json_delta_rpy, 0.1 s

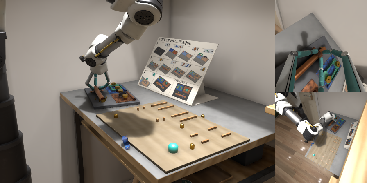R 504 93 45, 30 57 -77, 95 -8 31, 21, tips 0 -19 199, 11 6 198, -17 10 200. Base. Camera -274 -927 406, 69 66 -29, 69 -73 -1

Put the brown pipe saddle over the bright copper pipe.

{"arm": {"position": {"x": 0.2, "y": -0.2, "z": -1.2}, "thumb": {"thumb_x": 0.0, "thumb_y": -1.9, "thumb_z": 0.6}, "middle": {"middle_x": -1.4, "middle_y": 1.2, "middle_z": 0.4}}}
